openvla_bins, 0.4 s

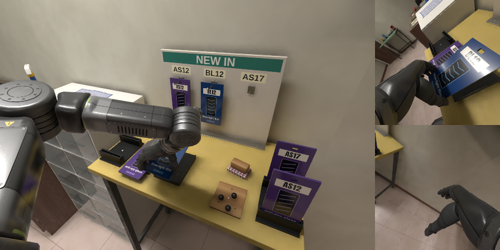R 586 206 88, 4 83 56, 43 -52 74, 96, tips 15 -12 123, 21 106 124, 4 106 125, -13 107 122, -28 104 102. L -79 129 578, 6 80 59, 90 21 -38, 85, tips 15 1 125, 21 -98 126, 4 -98 126, -12 -99 122, -28 -95 107. Base. Head 26 29. Camera 502, -4 -83 -55

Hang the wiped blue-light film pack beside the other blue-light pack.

128 128 128 128 128 128 255 128 128 128 128 128 128 128 128 128 128 128 128 128 128 128 131 125 130 134 130 125 186 128 128 128 128 128 128 128 128 128 128 128 128 128 128 128 128 128 128 128 128
